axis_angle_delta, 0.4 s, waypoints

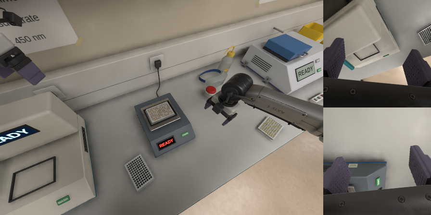R 566 -148 132, 0 0 -100, -63 -78 0, 94. L 378 463 380, 0 0 -100, 0 -100 0, 94. Base. Camera 228 19 610, 53 15 -84, 27 -96 0

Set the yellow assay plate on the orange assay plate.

right position: 2.1 -14.8 -1.7; rotation: -0.02 0.01 1.00 5.3
left position: 0.0 0.0 0.0; rotation: 0.81 0.59 -0.01 0.1
base: 0.0 0.0 0.0
